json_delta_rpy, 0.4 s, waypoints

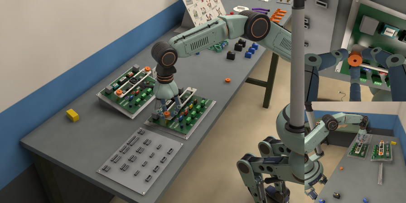R 222 595 69, -1 0 -100, 8 -100 0, 27, tips 0 -22 146, 18 11 147, -19 11 146. Base. Camera -500 1229 820, 64 -50 -59, -65 -76 -6

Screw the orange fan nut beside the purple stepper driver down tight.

{"arm": {"position": {"x": -0.5, "y": 0.1, "z": 0.2}, "rotation": {"roll": 0.3, "pitch": 0.0, "yaw": 53.4}, "grip": 0.22, "thumb": {"thumb_x": 0.0, "thumb_y": -2.5, "thumb_z": 0.5}, "index": {"index_x": 1.9, "index_y": 1.5, "index_z": 0.0}, "middle": {"middle_x": -1.8, "middle_y": 1.5, "middle_z": 0.0}}, "base": {"forward": 0.1, "left": -0.4, "turn_left": 0.0}}
